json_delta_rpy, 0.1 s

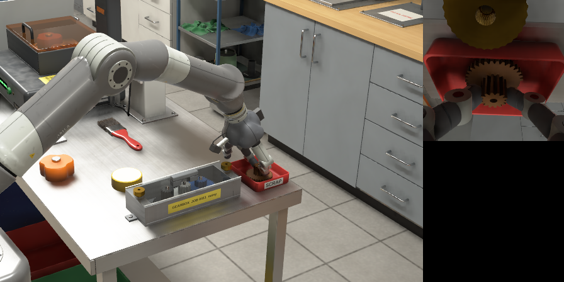R 866 84 41, 43 -4 -90, 9 100 0, 22, tips 0 -23 176, 30 110 169, 0 22 178, -30 98 174. Camera -233 -1142 919, 55 71 -44, 80 -60 2

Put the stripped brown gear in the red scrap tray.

{"arm": {"grip": 0.17, "thumb": {"thumb_x": 0.0, "thumb_y": -1.8, "thumb_z": 0.1}, "middle": {"middle_x": 0.0, "middle_y": 1.4, "middle_z": 0.2}}}
